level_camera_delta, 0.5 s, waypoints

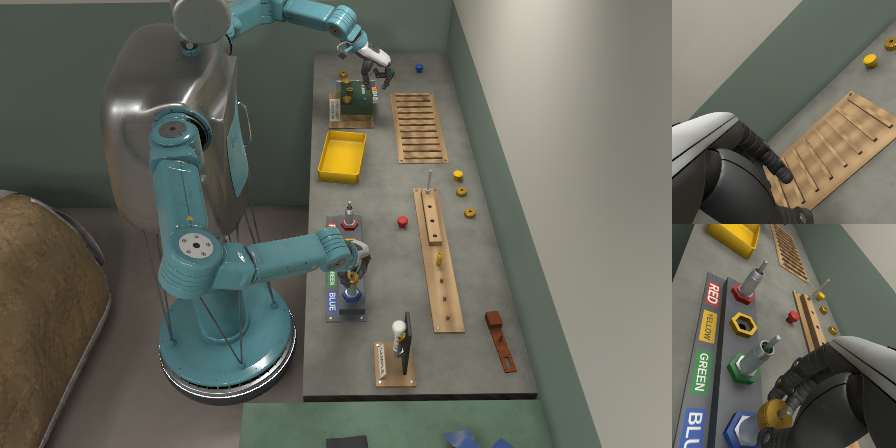R 26 1045 875, 0 100 -1, 57 1 82, 22, tips 15 28 124, 24 65 125, 6 65 125. L 113 969 1557, 0 100 0, -100 0 -1, 16, tips 15 -25 125, 15 -69 126, 6 -43 74. Base. Camera 1139, -1 71 71, 100 1 0

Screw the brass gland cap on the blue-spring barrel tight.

R500501500500575500485t502516496i499494498m500492497 L500500500500500500501t500501500i500500500m500500500 B500500500
